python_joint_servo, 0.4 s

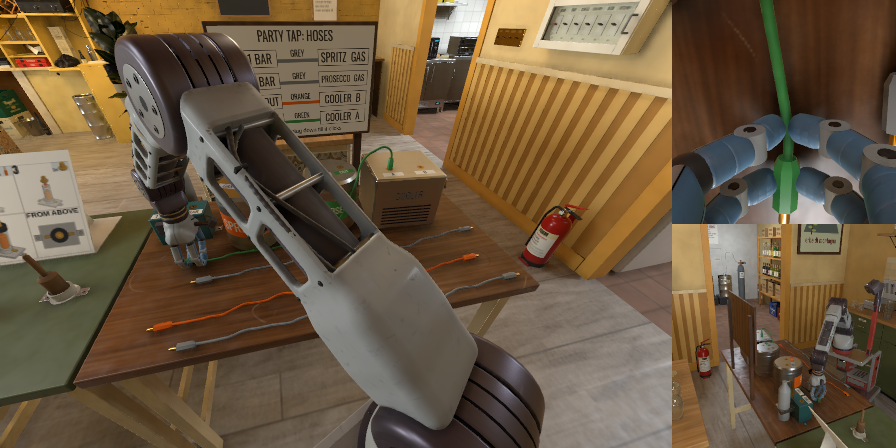R joints -15 50 80 0 49 -141, 942 175 22, 2 0 -100, -92 40 -2, 1, tips 18 -6 148, 18 11 147, -18 14 146, -18 -12 145. Torso joints 363. Base. Head -35 38. Camera 299 141 547, 65 -45 -62, -57 -82 0
arm.servo_j([-0.268, 0.871, 1.402, -0.006, 0.852, -2.461])
arm.gripper.move(0.001)
arm.move_thumb(0.018, -0.006, 0.148)
arm.move_index(0.018, 0.011, 0.147)
arm.move_middle(-0.018, 0.014, 0.146)
arm.move_ring(-0.018, -0.012, 0.145)
torso.move(0.363)
base.move(0.000, 0.000, 0.000)
head.move(-0.605, 0.666)

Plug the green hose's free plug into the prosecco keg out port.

arm.servo_j([-0.301, 0.731, 1.450, -0.167, 0.884, -2.422])
arm.gripper.move(0.000)
arm.move_thumb(0.018, 0.031, 0.121)
arm.move_index(0.018, -0.037, 0.109)
arm.move_middle(-0.018, -0.031, 0.113)
arm.move_ring(-0.018, 0.031, 0.113)
